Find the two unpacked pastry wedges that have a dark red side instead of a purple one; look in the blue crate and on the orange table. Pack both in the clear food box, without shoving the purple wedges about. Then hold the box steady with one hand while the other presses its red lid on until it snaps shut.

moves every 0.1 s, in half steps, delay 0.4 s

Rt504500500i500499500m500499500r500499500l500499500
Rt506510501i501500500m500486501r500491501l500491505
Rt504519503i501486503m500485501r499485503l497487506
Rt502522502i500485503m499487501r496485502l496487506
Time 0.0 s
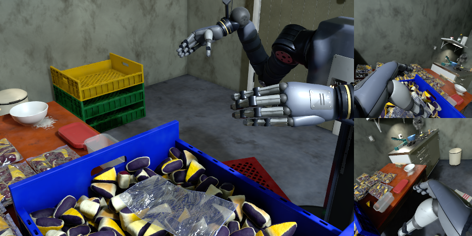C527 R514591560460557428414504551096t515488623i521606624m504606625r487607622l472604602e595630602 L539571404437547562577537551096t515512623i521394624m504394625r487393622l472396602e635624392

Rt501521500i500486503m499485499r496485501l497487505
Rt501515499i500489501m500485499r498485500l498486503
Ri500492500m501486498r501485499l499486503
Rm501486497r502486498l500486502
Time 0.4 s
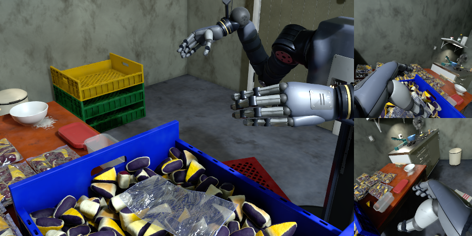C527 R514591560460557428414504551080t520501625i522598626m504593626r487596624l470593608e595630602 L539572404437547562577537551096t515512623i521394624m504394625r487393622l472396602e635624392

Ri499496499m501486496r502486497l502487500
Ri499495499m500487495r502486497l504488500
Ri500495499m500487494r502487496l505488499
Ri500495499m500488494r502487495l505488498
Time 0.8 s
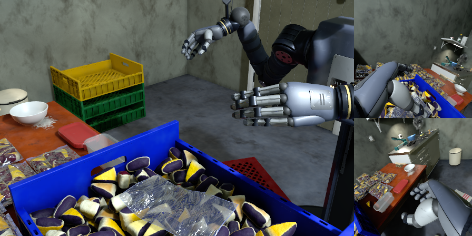C527 R514591560460557428414504551047t521518625i522583628m504577625r485577623l468576612e595630602 L539572404437547562577537551096t515512623i521394624m504394625r487393622l472396602e635624392

Ri500495499m501488493r502487494l505488497
Rm501489493r501488494l505488497
Rm500489492r501488493l505489496
R499502496500498500500m500490492r501489492l504491496
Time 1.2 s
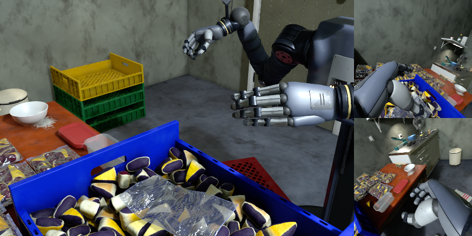C527 R514591560460557428414504551034t521519625i521578627m504560618r487560619l472561612e595630602 L539572404437547562577537551096t515512623i521394624m504394625r487393622l472396602e635624392

R497504491502496499500m500491491r502490492l502496498
R495508485502494499500m500491491r501490491l502497498e484506495
R493512479503490497500m501492490r501491491l502498498e476510491
R491514474503486497500m500493490r501492490e471510491
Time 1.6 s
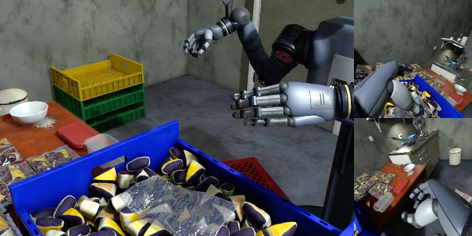C527 R514591560460557428414504551025t521519625i521574626m505545609r489544611l478545608e595630602 L539572404437547562577537551096t515512623i521394624m504394625r487393622l472396602e635624392

R489516468506484498500m500494490r501492490l502498498e469508489
R490516463506482498500m500496492r501494490l502498498e464510487
R490518457508478497500m500498494r501496492l502498498e459508486
R489520451509474497500m500500495r501498494l502499498e452510485
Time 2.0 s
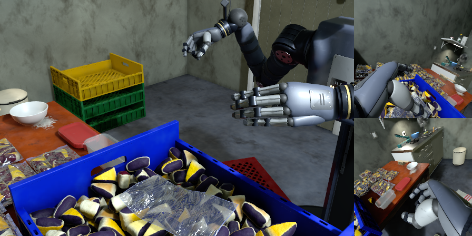C527 R513593556465559427411504545020t521519625i521574626m505534597r490533600l479540605e592631601 L539571404437547562577537551096t515512623i521394624m504394625r487393622l472396602e635624392

R489520444512472498500m500501496r500500495l502499498e447508482
R490518440515472499500m500501496r500500495l502499498e444506479
R491518437515470499500m500501496r500500496l502498497e442504478
R491516436515468501500m500502496r500501496e438504475
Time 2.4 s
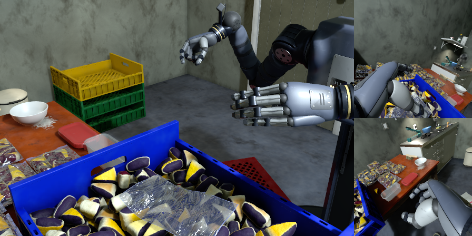C527 R511597548478563426405504532017t521519625i521574626m505530587r492526589l480537603e585633599 L539572404437547562577537551096t515512623i521394624m504394625r487393622l472396602e635624392

R493514435515468501500m500502496r500501496l503498497e438502473
R492512433513470502500m500502496r500501496l503499497e438500468
R489512432511474502500m500502496r500501496l503499497e440498466
R487510431509476501500m500502496r500501496l502499497e440498461
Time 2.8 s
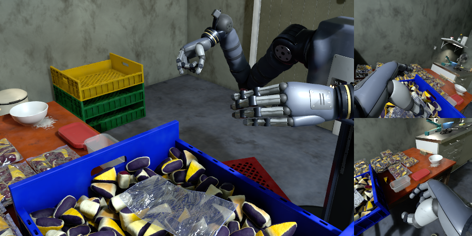C527 R510601535494571430401502511018t521519625i521574626m505531582r492526583l480535599e573635594 L539572404437547562577537551096t515512623i521394624m504394625r487393622l472396602e635624392

R486506429506478500500m500502497r500502496l502499497e441496459
R486504427506482498500r500502496l502499496e444494454
R482502424504486499500r499502496l502499496e445492451
R483500419502488499500r499502496l502499496e445490451
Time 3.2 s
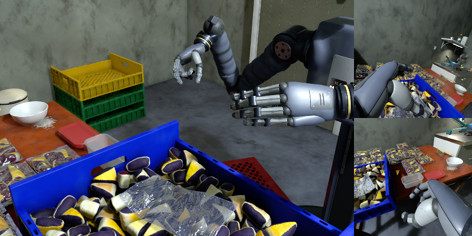C527 R508604521508577437401501489020t521519625i521574626m505534577r492527578l481533596e560635588 L539572404437547562577537552096t515512623i521394624m504394625r487393622l472396602e635624392

R485498419504488501500r499502497l502498496e447488450
R487496420507490502500r500502497l503498495e447482450
R489494419508492504500r500502497e449478450
R492494420508492506500l502499496e452474453
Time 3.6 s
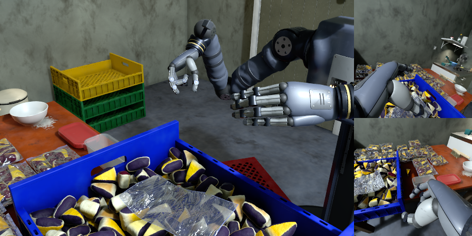C527 R505605505517580442403503476020t521519625i521574626m505535574r491530572l481532592e547633578 L539572404437547562577537551096t515512623i521394624m504394625r487393622l472396602e635624392

R491494423511492507500l502499496
R492494429511494509500
R492494433512496511500l502500496e460464459
R491494437515498512500l502500496e461456465
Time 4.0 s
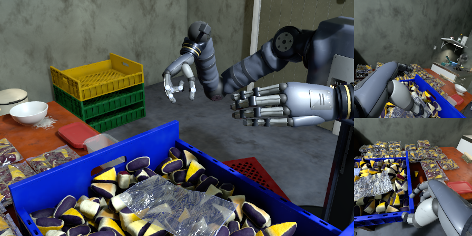C527 R502605488519583448405503469020t521519625i521574626m505535574r491532567l482530587e536629568 L539572404437547562577537552096t515512623i521394624m504394625r487393622l472396602e635624392

R489494444515498514500l502500496e464452468
R489494451516500516500l501500496e469452471
R488494458516502516500l501500496e472450474
R484494465517502518500l501500496e475450477
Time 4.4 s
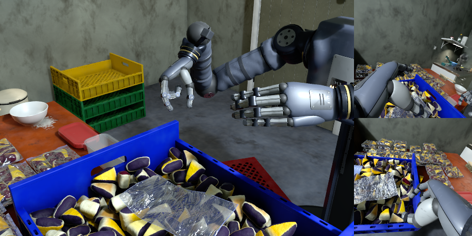C527 R500604473516589457406500465020t521519625i521574626m505535574r491532567l483529584e526622558 L539572404437547562577537552096t515512623i521394624m504394625r487393622l472396602e635624392

R481494470515504518500l501500496e478452480
R479492475515506518500l501500496e480452484
R476490481515506518500l502501496e482452485
R476490487515506518500l502501496e486454490
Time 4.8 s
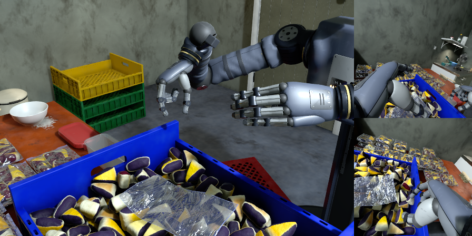C527 R497603463505595469406494465020t521519625i521574626m505535574r491533567l482529579e519611551 L539572404437547562577537551096t515512623i521394624m504394625r487393622l472396602e635624392

R476490491513508519500l501501496e489454491
R475490494511508520500l501501496e491458492
R474490498510508518500l501501496e493460492
R475488500510506516500l501501496e494462496
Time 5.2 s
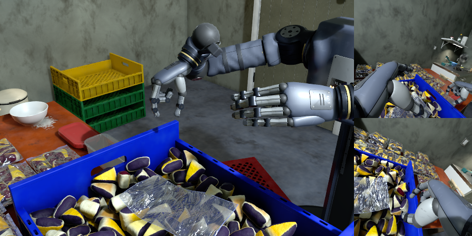C527 R492601459491598480407485468020t521519625i521574626m505535574r491533567l482529574e515600547 L539572404437547562577537551096t515512623i521394624m504394625r487393622l472396602e635624392

R477488501509506514500l501501496e496470495
R480488505508506512500l501501496e497472497
R482490504508506510500l501502497e497478499
R483492506505506509500l501502497e498478501
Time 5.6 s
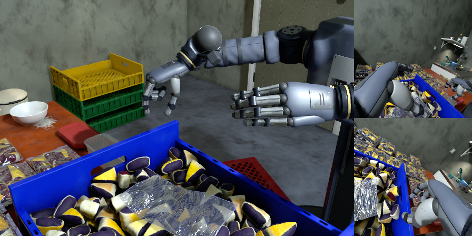C527 R486599458477597490407475471020t521519625i521574626m505535574r491533567l482530570e513591545 L539572404437547562577537551096t515512623i521394624m504394625r487393622l472396602e635624392

R487492505505504509500l500502497e499482503
R489494504504504507500l500502497e499488503
R492496503l500502497
R496498501501500502500l501502497
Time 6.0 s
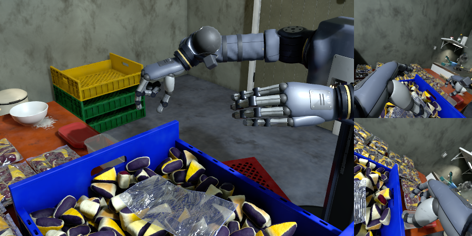C527 R481597459469595496409469474020t521519625i521574626m505535574r491533567l481531566e512585545 L539571404437547562577537551096t515512623i521394624m504394625r487393622l472396602e635624392

hold
hold
R492506482505502496500
R483514462510502492500
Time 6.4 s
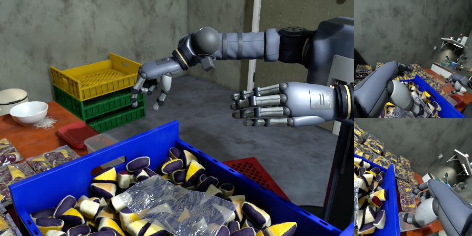C527 R478596460465594499409466475020t521519625i521574626m505535574r491533567l480534562e512582544 L539572404437547562577537551096t515512623i521394624m504394625r487393622l472396602e635624392

R470522438515502488500
R461528423518502485500
R459536417522502484500
R460546421524504483500e520486385
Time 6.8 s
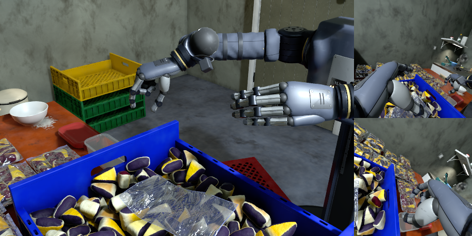C527 R477597458467594502409468475020t521519625i521574626m505535574r491533567l481535561e511582543 L539571404437547562577537551096t515512623i521394624m504394625r487393622l472396602e635624392

R467560440525504481500
R474570460523502481500
R486566484519502487500
R493552498512502492500
